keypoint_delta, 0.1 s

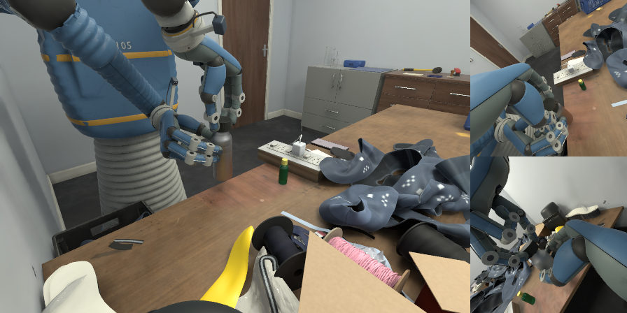R -56 289 633, 92 32 -23, -25 0 -97, 49, tips 27 32 198, 41 108 200, 11 106 199, -19 69 90. L -37 201 631, -1 100 5, -49 3 -87, 40, tips 26 -39 198, 42 -104 199, 11 -105 200, -19 -70 90. Camera 429, 0 45 89, 100 1 0

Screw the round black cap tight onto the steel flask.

R500500500497500485504500514t503533492i498482496m500486495r500500500 L500507500508499513493500487t503477495i498513496m500510496r500500500
